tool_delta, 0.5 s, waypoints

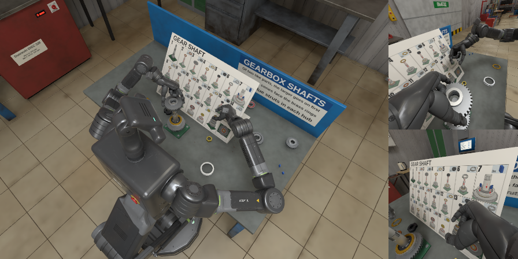R 100 953 647, -65 70 30, 42 1 91, 18, tips 15 24 124, 15 70 125, 6 44 74, -10 40 66, -22 39 59. L -110 904 683, 8 86 -50, -99 0 -17, 60, tips 15 4 125, 14 -96 126, 6 -45 63, -10 -43 56, -22 -42 51. Base. Camera 1924, -1 86 51, 100 1 0

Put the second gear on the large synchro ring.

R500500500500500500501t500500500i500500500m500500500r500500500l500501500 L471501549500500500485t504454498i504546497m500500500r500500500l501500500 B500500500
